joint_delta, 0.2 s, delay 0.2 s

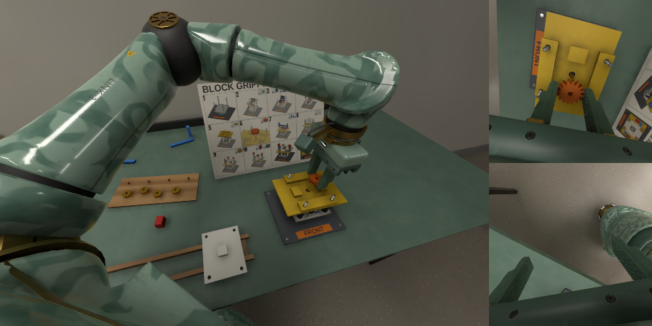R joints 111 78 -74 125 158 -138 15, 387 -351 197, 1 0 -100, -100 5 -1, 110. L joints 122 12 -102 92 138 -98 60, 486 4 142, 0 0 -100, 74 67 0, 35. Torso joints 231. Base. Head 29 46. Camera 185 38 445, 61 33 -72, 48 -88 0

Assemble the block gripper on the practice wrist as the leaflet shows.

R501500500501501500501500 L474512490530457526503465 B500500500 E500500
